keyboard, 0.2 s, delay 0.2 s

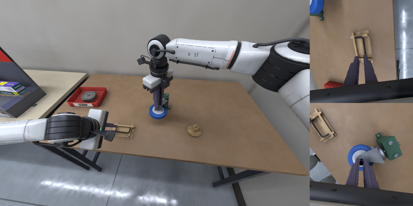R 17 377 358, 1 100 0, 70 0 72, 12. L -196 448 260, 7 87 49, -11 50 -86, 14. Base. Head 0 46. Camera 520, 0 72 69, 100 0 0

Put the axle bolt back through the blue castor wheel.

R> f5 x5
